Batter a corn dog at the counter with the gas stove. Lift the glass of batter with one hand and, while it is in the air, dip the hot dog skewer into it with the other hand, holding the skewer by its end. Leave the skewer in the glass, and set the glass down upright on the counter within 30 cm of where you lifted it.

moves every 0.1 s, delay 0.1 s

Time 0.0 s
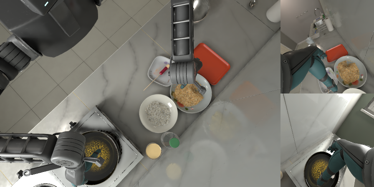C580 R454669210519598506456514411096t515488623i521606624m504606625r487607622e364624241 L552684300503599484442489419096t515512623i521394624m504394625r487393622e524620375

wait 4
Lt499497501i500497499m500507501
Lt497494501i501503501m500508501
Lt497488503i502508503m499508501
Lt498488502i503508502m498508500
Lt500489501i503508502m499508500
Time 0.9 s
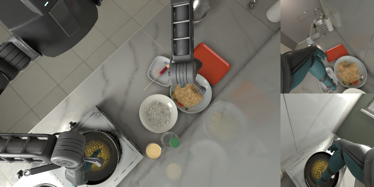C580 R454669210519598506456514411096t515488623i521606624m504606625r487607622e364624241 L552684300503599484442489419095t513507624i522395625m504401626r487393622e524620375

Li502508502m500508500
Lt501492500i500508502m500508500
Lt501490500i499508501m500508499
Lt501491500i499508501m500508499
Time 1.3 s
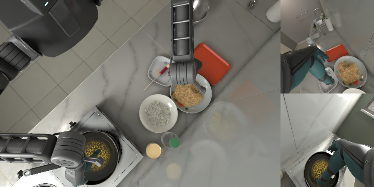C580 R454669210519598506456514411096t515488623i521606624m504606625r487607622e364624241 L552684300503599484442489419067t513493626i525411629m503412626r487393622e524619375

Lt501494499i499508500m500508499
Lt501495499i499508500m501507498
Lt501496499i499508500m501507498
Lt501496499i500508499m501507498
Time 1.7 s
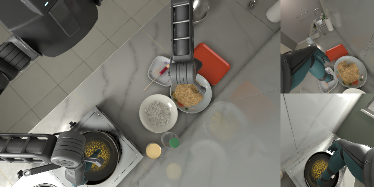C580 R454669210519598506456514411096t515488623i521606624m504606625r487607622e364624241 L552684300503599484442489419046t514483625i523422629m503422625r487393622e524619375

L499502499499500501500i500508499m500507498
L496508497497499502500i499508499m500506499
L491516493495498504500i499508499m500506499
L486524490492497507500i499508498m500505499
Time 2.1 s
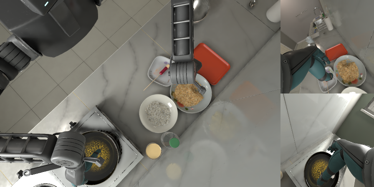C580 R454669210519598506456514411096t515488623i521606624m504606625r487607622e364624241 L551685299502598482442487419033t515479624i523432628m504431622r487393622e524620375

L480531487489495510500i499508498m500505499
L474535485486492513500i499508498m500505499
L467538483484490516500i499508498m500505499
L461539482483486519500i500507498m500505499
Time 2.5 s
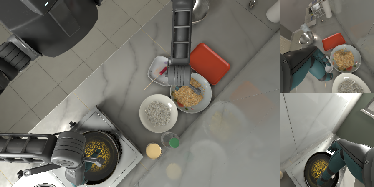C580 R454669210519598506456514411096t515488623i521606624m504606625r487607622e364624241 L542698293490594467452466419024t515479624i521443626m504438621r487393622e529627376

L455537482483482523500m501505498
L451533482483478526500i500502499m501505498
L448527483484474529500m500505498
L448519484486470533500m500505498e514538518
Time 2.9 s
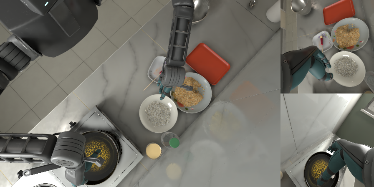C580 R454669210519598506456514411096t515488623i521606624m504606625r487607622e364624241 L523713284475576440490436424018t515479624i521450624m504444619r487393622e535639379

L450511486489467536500i500501499m500505498e512539519
L455504489492464539500m500505498e510541523
L462497491496462542500i500501499m500505499e507539524
Re500504500 L472492494499461544500i500502498m501504498e505538527
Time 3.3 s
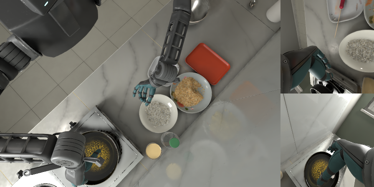C580 R454669210519598506456514411096t515488623i521606624m504606625r487607622e364624241 L501718276478550416558438447014t515479624i521451623m504451616r487393622e540655387

L481489497502461545500m501505498e502537528
L490487500504461547500i500502498e500533532
L499489503506462547500i500503498e497532532
L506491507508464547500e495530532
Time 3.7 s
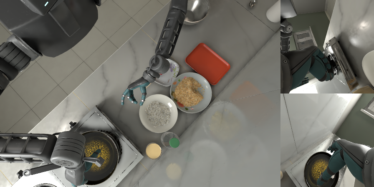C580 R454669210519598506456514411096t515488623i521606624m504606625r487607622e364625240 L493713274499545411600495497010t515479624i521453621m505456614r487393622e541669399

L512493510508466546500i499503498
L517497513507467544500
L519500516507469541500i500502498e491518530
L519504518507471538500
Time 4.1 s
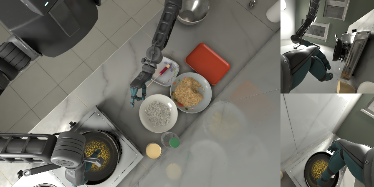C580 R454669210519598506456514411096t515488623i521606624m504606625r487607622e364625240 L498711279509559420569555547007t515479624i520457618m505457614r487393622e538680413

L519505519506473535500i500501499
L518507520505476532500i500501499
L517508520504478528500
L515508518504480523500
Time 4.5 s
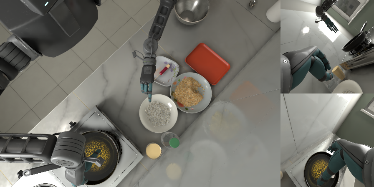C580 R454669210519598506456514411096t515488623i521606624m504606625r487607622e364625240 L506714288504570429508571570007t515479624i520458617m505457614r487393622e534684424

L512508517503483519500
L509507515502487515500
L506506512502490511500
L505503507501493507500
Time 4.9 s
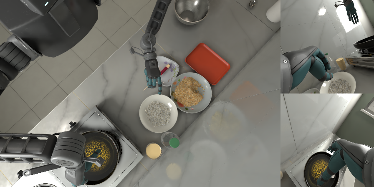C580 R454669210519598506456514411096t515488623i521606624m504606625r487607622e364625240 L511717295499574433469564571007t515479624i520459616m505457614r487393622e532685431

L502502503501496504500
L500501501
hold
hold
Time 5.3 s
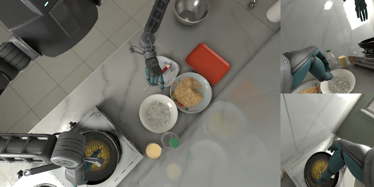C580 R454669210519598506456514411096t515488623i521606624m504606625r487607622e364625240 L512718298499575434459560569007t515479624i520459616m505457614r487393622e531685432

R505505502499499499500t500501500i500499500r500497500 L499502501500499500500
R510511503499498497500t500510503i500495502m500497501 L497505503500497499500
R517519505498497496500t500502501i500498501m500497500 L495510505499495499500
R524525507497496494500 L494514505499493499500
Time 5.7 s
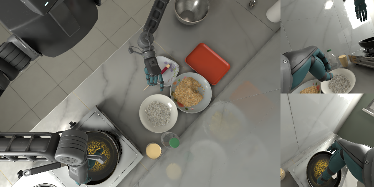C580 R457672211522597505458514410096t515493625i521603625m504605626r488604622e365625240 L512720298501575434458560568007t515479624i520459616m505457614r487393622e531686432

R529530508497494492500 L494516506500492498500
R530532507496494491500e512507496 L493517507500491497500
R531533507496494491500 L493518506499490498500
R531533507496493491500 L493518506499490498500
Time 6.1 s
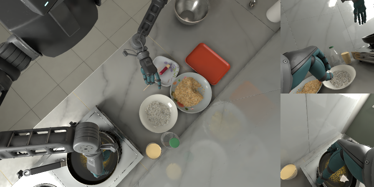C580 R470686214532595502467513406096t515491624i521602625m504603625r488604622e370629238 L509727301512574434451562561007t515479624i520459616m505457614r487393622e529693431

R530534506496493490500 L494518505500489497500
R530534505495493490500 L494518505500489497500e493521488
R530535503495492490500 L494519504499488498500e492522487
R530535502495492489500 L496519504499488498500e490524486
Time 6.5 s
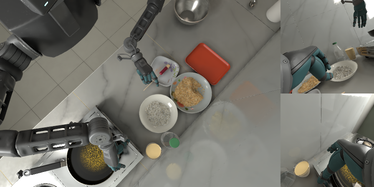C580 R484700217545589500480510403096t515491624i521602625m504603625r487604622e377634236 L507735303525573436444565552007t515479624i520459616m505457614r487393622e526702427

R529535500495492488500 L495519503500487497500e488526485
R528535499495491487500 L496519502500486497500
R526533496494491488500 L497518500499487497500
R523530494495492489500 L498517499499488497500
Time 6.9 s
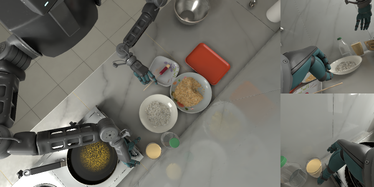C580 R497715217560580501494505400096t515491624i521602625m504603625r487604622e384643234 L506743305540571442438568539007t515479624i520459616m505457614r487393622e520713421

R519525495496494491500 L499514499500491498500
R514519495497497494500 L500511499500494499500
R510513495 L501507500
R507508496e507504501 L501504500
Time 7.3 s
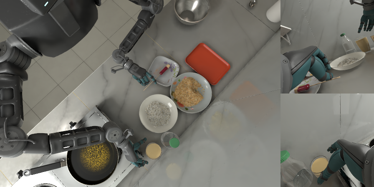C580 R505725215568573501502500400096t515491624i521602625m504603625r487604622e389653233 L506749305549569447435570531007t515479624i520459616m505457614r487393622e515721415

Re504500501 L501503500
hold
hold
R500500500
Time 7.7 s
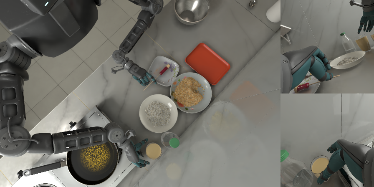C580 R506727214568573501502500400096t515491624i521602625m504603625r487604622e391654233 L506750305549569447435570531007t515479624i520459616m505457614r487393622e515721415

R501501500
R503504499 L500502499
R506507499 L501506498
R510512498 L502509497
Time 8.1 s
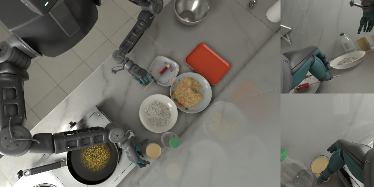C580 R507728214568573501502500400096t515491624i521602625m504603625r487604622e392654233 L506750304549569447435570531007t515479624i520459616m505457614r487393622e514721415

R513517498 L503511496
R513519498 L504513495
R513518499 L504512494500500501500e500501494
R511516499 L504510494e501500494
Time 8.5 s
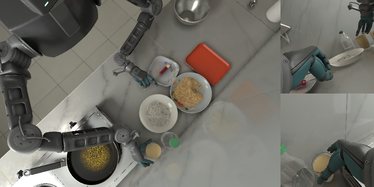C580 R513735213568573501502500400096t515491624i521602625m504603625r487604622e398659235 L508756302549569447435569531007t515479624i520459616m505457614r487393622e513722414

R509513500 L505508495
R505509500 L503506497
R503506500 L502503498
R502503500
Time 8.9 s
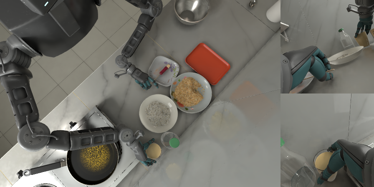C580 R516740213568573501502500400096t515490624i521602625m504603625r487604622e402663236 L509758301548570447435569531007t515479624i520459616m505457614r487393622e514723412

hold
hold
Rt500502501
hold
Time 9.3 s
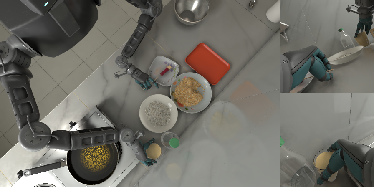C580 R516740213568573501502500400096t515489623i521603625m504603625r487604622e403664237 L510759300548570447435569531007t515479624i520459616m505457614r487393622e514723412

Ri500501500
hold
hold
hold
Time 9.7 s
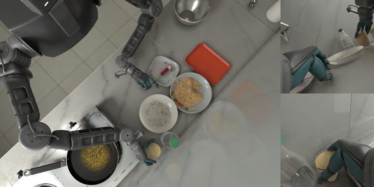C580 R516741213568573501502500400096t515491624i521604625m504603625r487604622e403664237 L510759300548570447435569531007t515479624i520459616m505457614r487393622e514723412

hold
Ri500499500 L500501500
hold
Rt501500500 L500500500
hold
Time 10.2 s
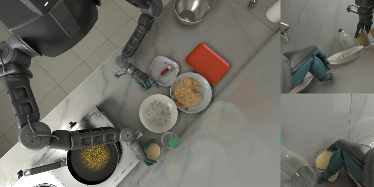C580 R516741213568573501502500400096t515491624i521603625m504603625r487604622e403664237 L510759300548570447435569531007t515479624i520459616m505457614r487393622e514723412

hold
hold
hold
hold
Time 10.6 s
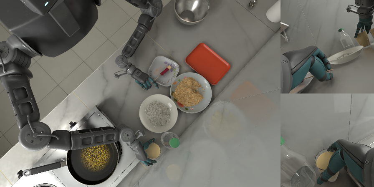C580 R516741213568573501502500400096t515490624i521603625m504603625r487604622e403664237 L510759300548570447435569531007t515479624i520459616m505457614r487393622e514723412

hold
hold
Rt500501500
hold
R499501499497500500500 L500500500500501500500
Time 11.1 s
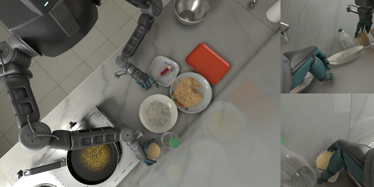C580 R516740213568573501502500400096t516490624i521603625m504603625r487604622e403664237 L510759300548570447435569531007t515479624i520459616m505457614r487393622e514723412

R498501499493500500500 L499499501499503500500
R498502500491500499500 L499499502499504500500
R498502500490501499500t499501500 L500499502499505500500
R498501499492501500500 L500499501
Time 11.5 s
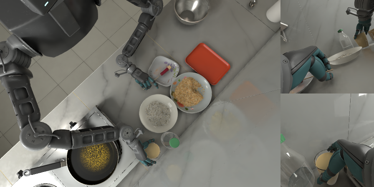C580 R516741213569573495502491400096t516490623i521603625m504603625r487604622e403665237 L509758301546569445436569533007t515479624i520459616m505457614r487393622e514721413

R500500499495500500500t499502500 L500499501500502501500
hold
Rt500503500
R500500500t500504501
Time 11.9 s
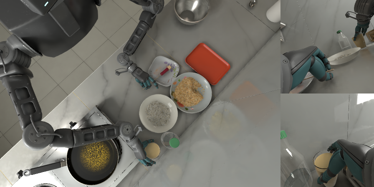C580 R515741212568572488501483401096t515491623i521603625m504603625r487604622e404666237 L509758301543569443437569535007t515479624i520459616m505457614r487393622e516720415

hold
hold
Rt500502500
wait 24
Rt500501501i500498501m500498500r500498500
Rt502503501i500492502m500483500r500487501
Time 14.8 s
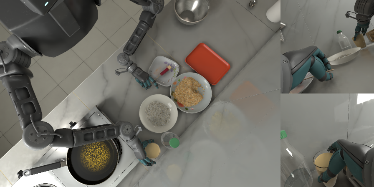C580 R515741212569572488501483401094t516494624i521603625m504603625r487604622e404666237 L509758301543569443437569535007t515479624i520459616m505457614r487393622e516720415

Rm500481500r499481502
Rt504517501i500496501m500483500r499481501
Rt505532499i501498500m500486500r500481499
Rt505540496i501500499m500486499r501483498
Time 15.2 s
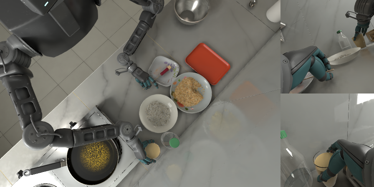C580 R515741212569572488501483401080t518496624i521597627m504585626r487585623e404666237 L509758301543569443437569535007t515479624i520459616m505457614r487393622e516720415

Rt504546493m500485499r501485498
Rt500546491r501482496
Rt497546490
Rt494546489
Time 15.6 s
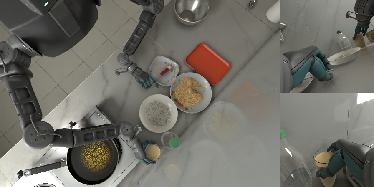C580 R515742212568572488501483401075t525504624i521600625m502587627r486579623e404666237 L509758301543569443437569535007t515479624i520459616m505457614r487393622e516720415

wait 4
R500498499
hold
hold
Lt498494501
hold
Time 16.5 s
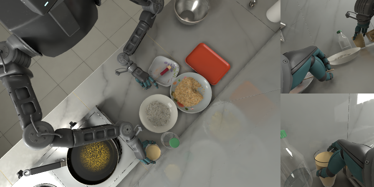C580 R515741212568572488501483401075t525505624i521601624m502588627r485579623e404666237 L509758301543569443437569535007t515479624i520459616m505457614r487393622e516720415

Lt499493501
Lt500491500
Lt501490499
Lt501486497m500501499
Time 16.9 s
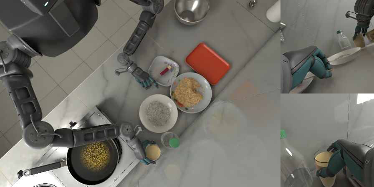C580 R515741212568572488501483401075t525505624i521601624m502588627r485579623e404666237 L509758301543569443437569535000t513472626i520459616m505457614r487393622e516720415

Lt502486497
Lt502486497i500501499m499504497
Lt502486497i499503498m498505496
Li499504497
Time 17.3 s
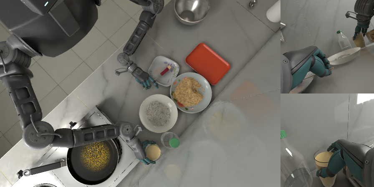C580 R515741212568572488501483401075t525505624i521601624m502588627r485579623e404666237 L509758301543569443437569535000t514467625i521457617m506455615r487393622e516720415

Lt502486496i499506496
hold
Lt502506500i500503499m499502501
Lt504507500i499500500m499504500
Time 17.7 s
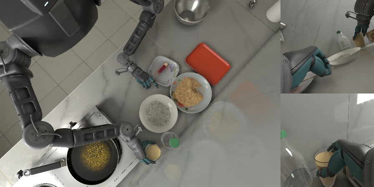C580 R515741212568572488501483401075t525505624i521601624m502588627r485579623e404666237 L509758301543569443437569535000t514466625i521458616m506456614r487393622e516720415

Lt505507500
Lt504508500m500503499
Lt501510500m500501499
Lt497505499m500499499
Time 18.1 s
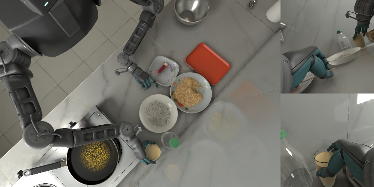C580 R515741212568572488501483401075t525505624i521601624m502588627r485579623e404666237 L509758301543569443437569535001t518475626i520459616m505459614r487393622e516720415

Lt496497499m500498500
Lt497494499
Lt499494500
hold
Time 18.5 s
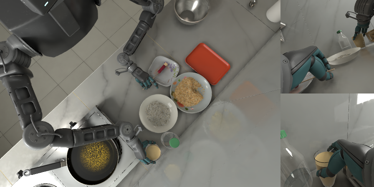C580 R515741212568572488501483401075t525505624i521601624m502588627r485579623e404666237 L509758301543569443437569535005t515478625i520458616m505458614r487393622e516720415

Lt500498500
hold
hold
L500499500
L499498501500500499500
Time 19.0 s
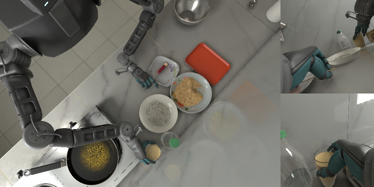C580 R515741212568572488501483401075t525505624i521601624m502588627r485579623e404666237 L509758301543569443437569535002t515474625i520458616m505458614r487393622e516720415

L499498501
hold
hold
hold
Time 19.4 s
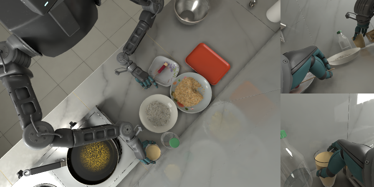C580 R515741212568572488501483401075t525505624i521601624m502588627r485579623e404666237 L509758302544569443437569535002t515474625i520458616m505458614r487393622e515720415

hold
Lt499492500
hold
Lt499492500
Lt499490499
Lt500487497
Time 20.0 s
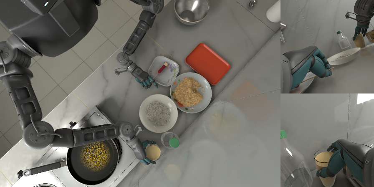C580 R515741212568572488501483401075t525505624i521601624m502588627r485579623e404666237 L509758302544569443437569535000t514469625i520457617m505456615r487393622e515720415

Lt500486496m500503498
Lt501486497m500505497
Lt501486496m500505496
Lt502486496i500501499
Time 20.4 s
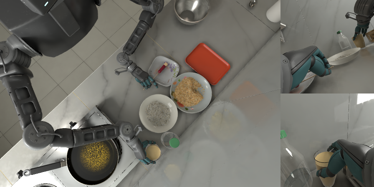C580 R515741212568572488501483401075t525505624i521601624m502588627r485579623e404666237 L509758302544569443437569535000t514465625i520455618m505455615r487393622e515720415

hold
hold
Lt501506500i500501500m500503499
Lt504507500m500504499
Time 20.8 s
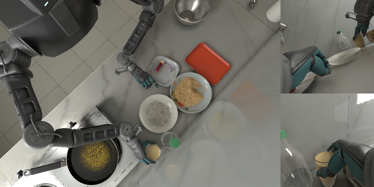C580 R515741212568572488501483401075t525505624i521601624m502588627r485579623e404666237 L509758302544569443437569535000t514464625i520454618m505455615r487393622e515720415

Lt506506500
Lt505508500i500499500m500504499
Lt501510500i500499500
Lt497505500m500499500
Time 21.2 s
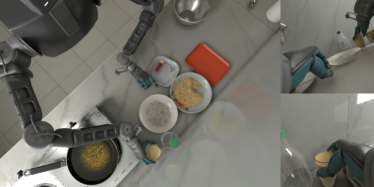C580 R515741212568572488501483401075t525505624i521601624m502588627r485579623e404666237 L509758302544569443437569535002t520474625i520455618m505460614r487393622e515720415

Lt496499499
Lt496496499m500497500
hold
Lt499498500
